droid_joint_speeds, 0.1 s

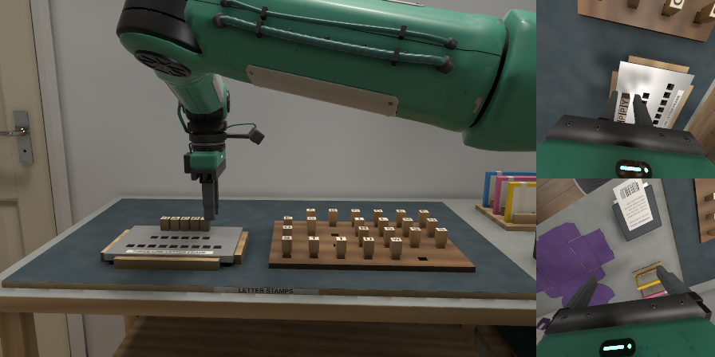R joints 106 8 -87 81 -75 97 -106, 574 65 246, 0 0 -100, 0 100 0, 110. L joints 19 105 -39 81 108 -73 86, 392 773 73, 1 -1 -100, -97 -25 0, 29. Torso joints 575. Base. Camera -357 418 320, 93 30 -22, 30 -95 -1

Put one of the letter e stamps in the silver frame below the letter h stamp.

[0.00, -0.01, 0.00, -0.01, 0.00, 0.00, 0.00, 0.00, -0.23, 0.06, 0.35, 0.46, -0.06, 0.00, 0.51, 0.74, -0.002, 0.000, 0.000, 0.00]
